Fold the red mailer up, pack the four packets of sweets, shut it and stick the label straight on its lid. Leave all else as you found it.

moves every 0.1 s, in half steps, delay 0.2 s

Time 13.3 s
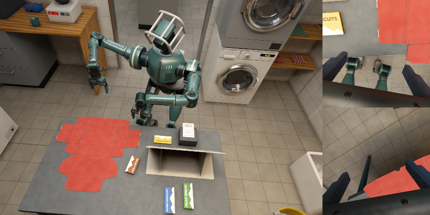C550 R400755500500600500594500465110e390697574 L480768446500600500406500534110e554716450

hold
B500499500
B500497502
B501494503
B501491505
B502488506
B502485508
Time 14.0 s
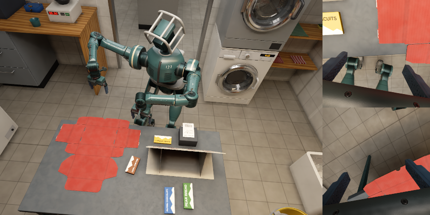C550 R399755500500600500594500465110e388697574 L479768446500600500406500533110e553716451

B502482509
B502479511
B503477512
B504474513
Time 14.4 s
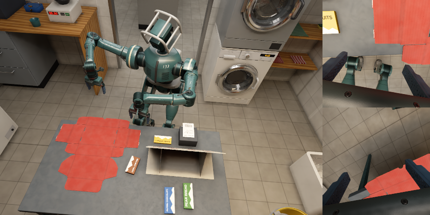C550 R394755499500600500595500467110e382697572 L476768446500600500405500531110e550716453

B504472515
B504470516
B504468517
B505466517
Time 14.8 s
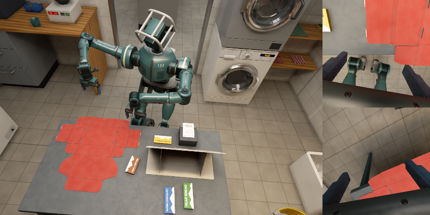C550 R386755496500600500596500471110e371697569 L469768447500600500404500528110e543716456

B505465518
B505464519
B505462520
B506461521
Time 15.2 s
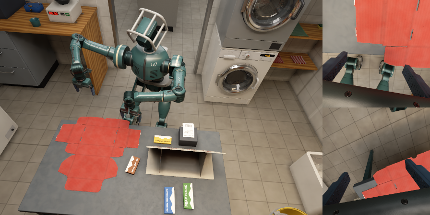C550 R375755493500600500597500476110e356697565 L461768447500600500403500523110e534716461

B506460521
B505460521
B505460521
B506460521
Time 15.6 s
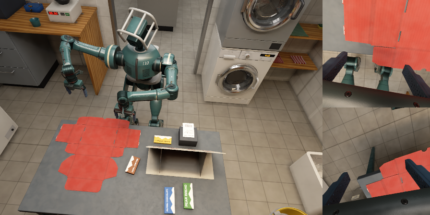C550 R363755487500600500598500482110e340697558 L451768447500600500401500517110e524716465

B506460521
B506460520
B505461520
B505462520
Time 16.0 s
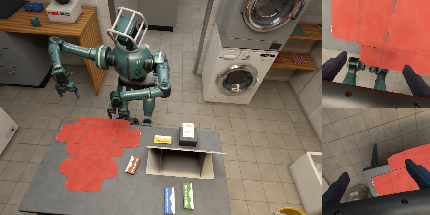C550 R351755481500600500599500488110e323697550 L441768447500600500401500510110e513716469

B505463520
B505464519
B505466518
B504468517
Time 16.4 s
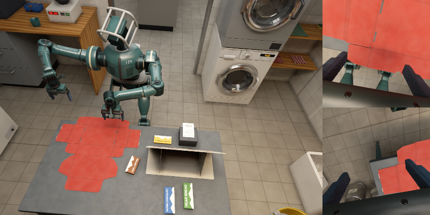C550 R340755475500600500600500494110e308697542 L432768446500600500400500504110e502716473

B504470516
B504472514
B504474513
B503477512
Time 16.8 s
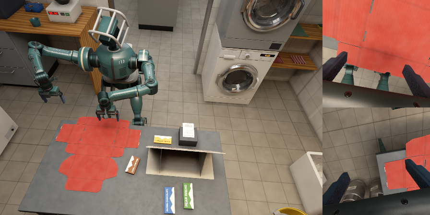C550 R330755469500600500600500499110e295697534 L424768445500600500400500499110e492716475

B502479511
B502482510
B502484508
B502487507
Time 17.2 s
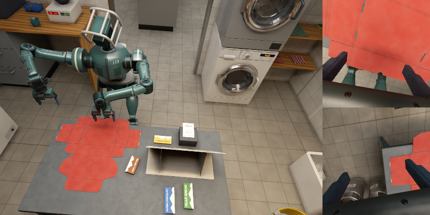C550 R323755464500600500600500503110e286697528 L418768444500600500400500496110e485716476

B501490505
B501494503
B501497502
hold
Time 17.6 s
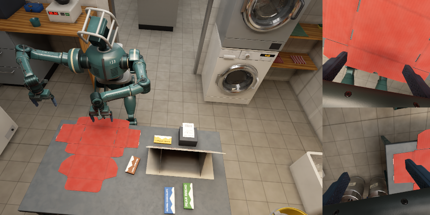C550 R320755461500600500600500505110e281697525 L415768443500600500400500494110e481716477

hold
hold
L533506470494502500460
L565512440490506499460
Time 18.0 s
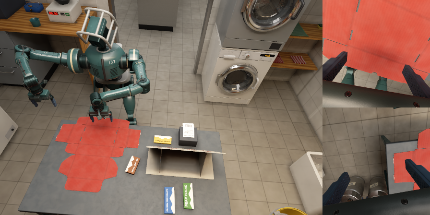C550 R320755461500600500600500505110e280697524 L415768442500600500400500493110e481716477

L579516426490508499460
L578516427489508501460
L578516427489506501460
L579516426487506500460
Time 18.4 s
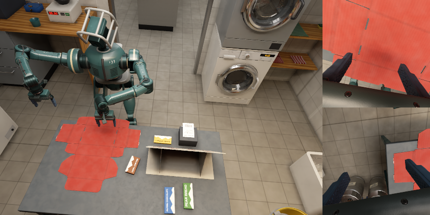C550 R320755461500600500600500505110e280697524 L426771433500600495400500497087e487717478

L578516427487506500460
L578514427487508500460
L578514427487508500460
L571514432490506499460
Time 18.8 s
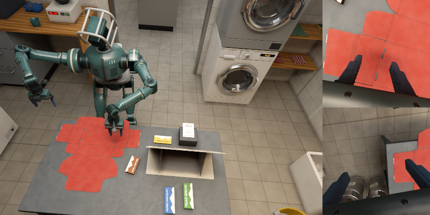C550 R319755461500600500600500505110e280697524 L443774417499599487400499502051e493720480

L545508457493504499467
L516502485
hold
hold
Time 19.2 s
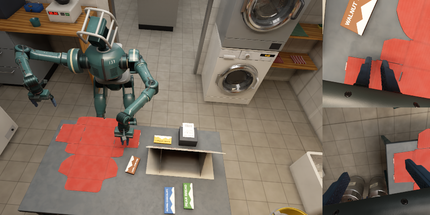C550 R320755461500600500600500505110e280697524 L457777404499598480400500507015e494723480

hold
R498500499
R494502498497504500500
R488502495494508500500
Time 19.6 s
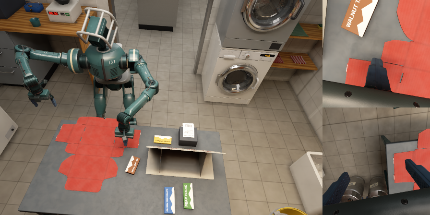C550 R320755461500600500600500505110e280697524 L457777404499598479400500507000e495723481

R482504493493512502500
R475504489490516502500e494506513
R470506485487520502500e492510519
R466508484485526503500e489516522
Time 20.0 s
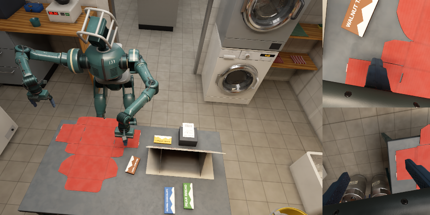C550 R317755460499600497600501500110e279698526 L457777404499598479400500507000e495723481

R462512483483528501500e487524521
R459512480480530502500e486528522
R459514478479532500500e485530527
R461516475476534498500e486534525
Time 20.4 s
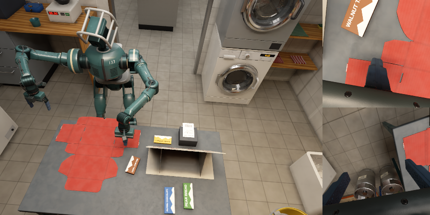C550 R310757456497599487598501482110e277702530 L457777404499598479400500507000e495723481

R462516470474534496500e486540522
R466518469473534495500e487546518
R473520464471536494500e488552514
R483520459468534491500e492556506 L500500500
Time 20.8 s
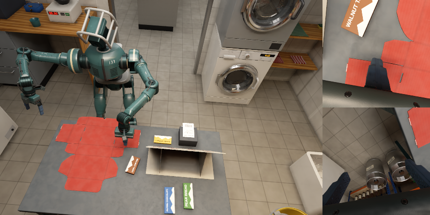C550 R302761451493596471591494459110e274709535 L457777404499598479400500507000e495723481

R492518454465532489500e493556505
R506514450465528486500e497558495
R523510443465524483500e500562484 Le499500502
R538504438462520480500e504562477
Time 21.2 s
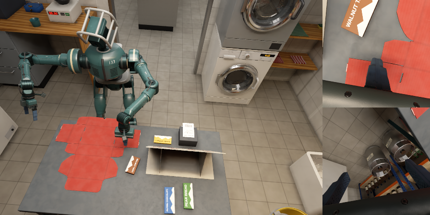C550 R298765442490587452577477441110e272721537 L457777404499598479400500507000e495723481

R556492429459514478500e508556470
R571480424456508478500e514552456
R587460417450498481500e517544449
R601440413444484489500e521538444
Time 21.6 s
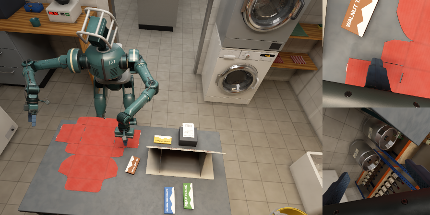C550 R306766429493572431563450441110e273734532 L457777404499598479400500507000e495723481

R610420412438468502500e524528441
R619404420433456519500e525516440
R624398438430450535500e527510441
R627404459429446549500e526500446
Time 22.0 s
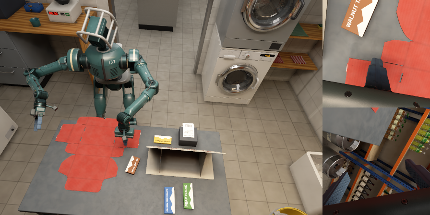C550 R327753410507540409562427473110e278743520 L457777404499598479400500507000e495723481

R632420479428442562500e525496450
R635442500429442574500e523486451
R632468518430444579500e523484454 Le500494497
R626496531433446582500
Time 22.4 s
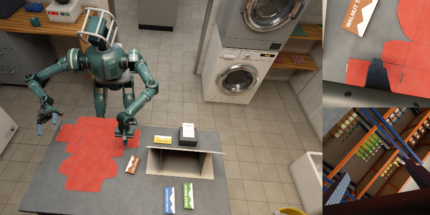C550 R355733401539499408581454535110e284743507 L457777404499598479400500507000e495723481

R615526541438446584500
R600552546441446584500
R579572544446446585500
R554588541450448586500e523468467
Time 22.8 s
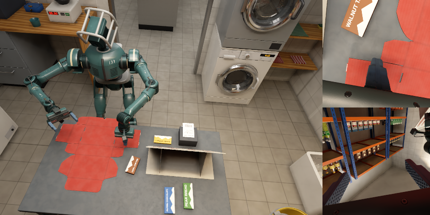C550 R383731407576494435564528572110e289739498 L457777404499598479400500507000e495722481

R528596535456450586500e523466470
R503604527462452584500e525466471
R480600517467456582500e524464475
R458594509471458580500
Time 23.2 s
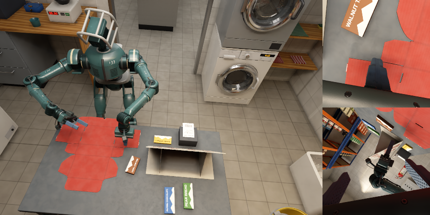C550 R395749416589529465500577564110e294733490 L457777404499598479400500507000e495723481

R439580500476462577500
R427568493482468574500
R418552488484472568500
R415536485489476562500
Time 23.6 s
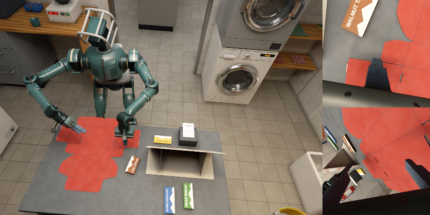C550 R387769418568570480439570536110e299725486 L457777404499598479400500507000e495722481

R418524485493480557500
R422512486493484552500
R428504486495488546500
R437498488496490539500
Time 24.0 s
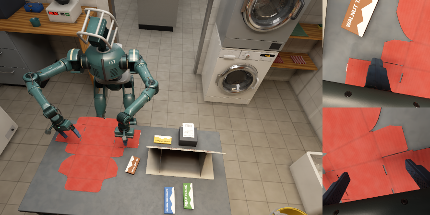C550 R369778415533593481408536516110e303719483 L457777404499598479400500507000e495722481

R448496490498492530500
R460494492499496523500
R473494495498498517500
R486496498499498510500
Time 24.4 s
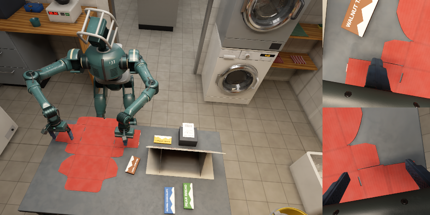C550 R355777412507598480401508508110e305715482 L457777404499598479400500507000e495722481

hold
hold
R501502498500500500460 L500504500
R500510500500500500460 L500524500
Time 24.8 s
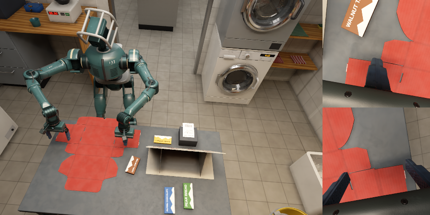C550 R351777411499598479400500506110e306713482 L457777404499598479400500507000e495722481

R500518500500500500460 L501548498
R498522499500500500460 L501560498
R498522499500500500460 L502560501
R500522500500500500460 L502552501
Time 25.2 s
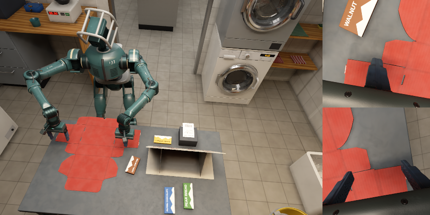C550 R351778411499598479400500506089e306714482 L457782404499598479400500507000e495725480

R500522500500500500460 L503544500
R499522502500500500460 L501534498
R497522500500500500460 L500524500
R498520499500500500460 L500514500
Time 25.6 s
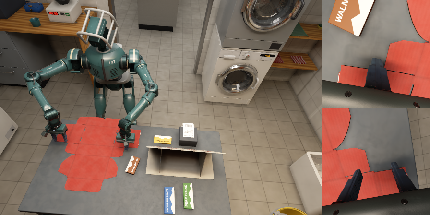C550 R351783411499598479400500506053e306716481 L458793404499598479400500507000e494730480

R498520499500500500465
R500522500
R498524499
R498522499
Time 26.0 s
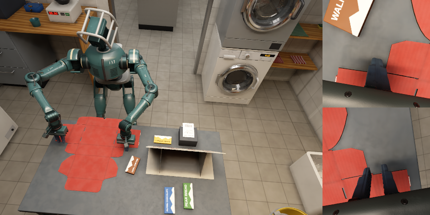C550 R351787411499598479400500506017e306718481 L458795404499598479400500507000e494732480

R498522499
R500520500
R500520500
R500520500
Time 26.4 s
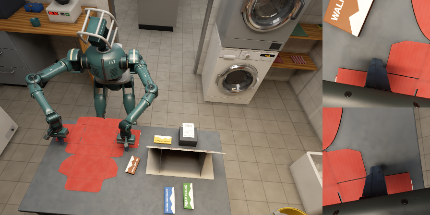C550 R350792411499598479400500506000e306721481 L458795404499598479400500507000e494732480

R498520499
hold
hold
R499508507 L492506509
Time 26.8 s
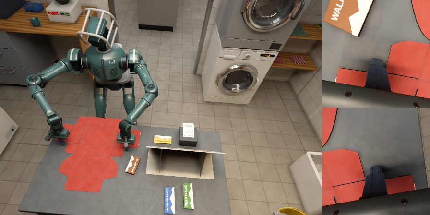C550 R350796411499598479400500506000e307722480 L458795404499598479400500507000e494732480

R500506518 L485506521
R495506533 L480506536
R488506545 L478506547
R479506558 L478506560
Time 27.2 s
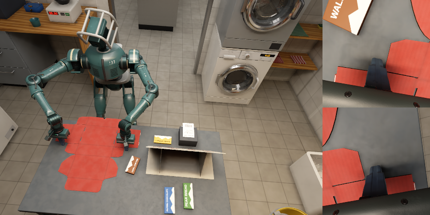C550 R350795412499598478400500506000e306722481 L457795405499598478400501506000e495731481

R475506569 L473506572
R474506573 L472506576
R474506573 L473504574
R476506561 L478506563
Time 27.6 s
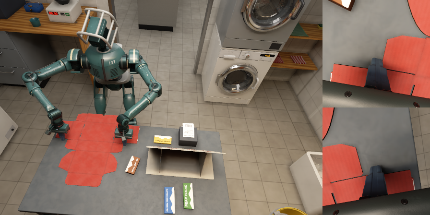C550 R347795422499597478400500506000e297721487 L452795416499598478400500507000e501730484

R481504544e477494527 L485504545
R486496520 L494496519
R490484499 L501486498504498501500
R495466490 L503466490
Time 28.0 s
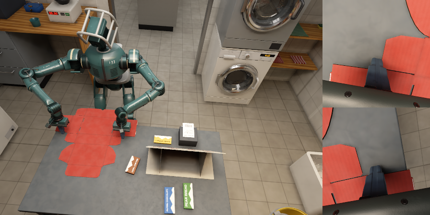C550 R343796434499598479400500506000e290721495 L448795428499597478400501507000e505729486

R500456494500500497540 L496454499502500501540
R502466494499496486540 L467468530499500502540
R505482485499492473540 L436490559497500500540
R504494483500492466540 L420504571498500499540
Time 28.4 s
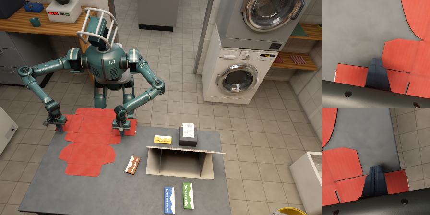C550 R341790434499598479400501506004e289719497 L447790428499598479400500506000e505727486

R506494481499492465540 L419504573498500499540
R504494483497490466540 L419504573499500502540e460496479
R504492483497490466540 L419504573499500502540e451492477
R504492483499490465540 L419504573500500500540e443500475
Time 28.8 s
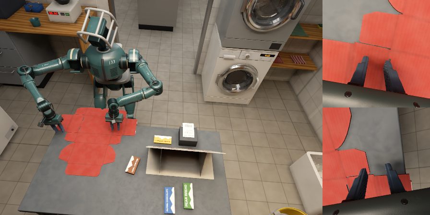C550 R342787431522595480403523500040e285721501 L432789442499597478400500506035e501726483

R504492483499492465540 L419504573500500500540e436506474
R503492484499492465540 L418504574499500502540
R503490484500490466534 L425504570497500500539
R503490484497490466500 L452502543
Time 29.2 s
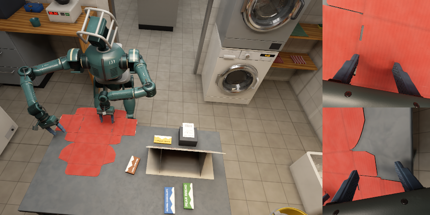C550 R343785427547586482412547494076e284725504 L415789457499597477400500506071e489726478

R504490483497492466500 L484502515
R503488484497492466500
R503488484499490465500 L501500498502502501500
R502488483500490466500
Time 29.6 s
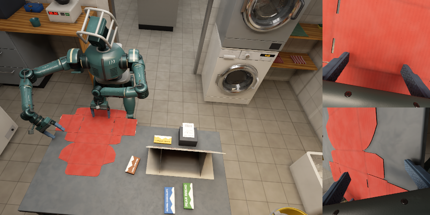C550 R344783424568572485427567488110e284730503 L404790466499597475400500505107e478726475

R502488483500492466500
R502488486497492466500
R499488486497490466500
R500488484499490465500
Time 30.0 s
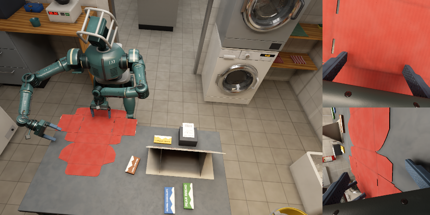C550 R345781420585552490447583484110e288736499 L404790466498597476400500506110e479727475

R500488484500492466500
R499488483500492466500
R497488485499492467500
R499494492498494480500
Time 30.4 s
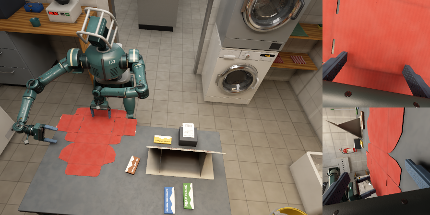C550 R345778417596529496471594480110e295743492 L404790466498597476400500506110e479727475

R501498498
hold
hold
L504520501500498500500
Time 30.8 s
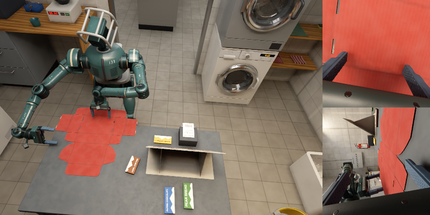C550 R344776415599514500487597479110e304748486 L404790466498597476400500506110e479727475

L510536501
L508532499
L504520498
L498514499
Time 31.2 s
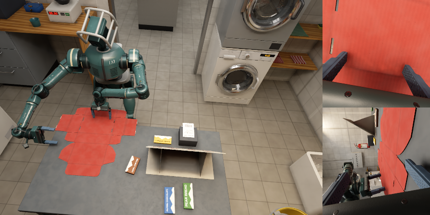C550 R345776415599514500486597479110e303747486 L405794466499597476400500505110e479729476

R507502498 L498514499
R544504495
R584506491 L500504500
R594506491
